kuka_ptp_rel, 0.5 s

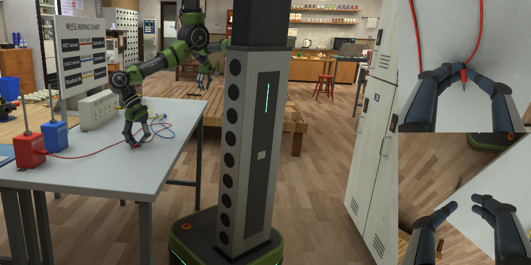R joints -10 5 79 -40 -84 -86, 491 -218 108, 0 0 -100, -20 98 0, 25, tips 0 -22 146, 12 20 147, -12 20 147. L joints 82 -13 80 -29 -95 -43, 58 442 16, -1 2 -100, -83 -55 0, 6, tips 0 11 143, 12 -12 145, -12 -13 145. Torso joints 817. Base. Camera -994 957 437, 75 -58 -31, -60 -80 3

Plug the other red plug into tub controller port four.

R: GRIP(24.6)
L: PTP_REL {A1 -11.79, A2 -4.49, A3 9.07, A4 -1.52, A5 -2.91, A6 -4.39}
L: GRIP(0.0)
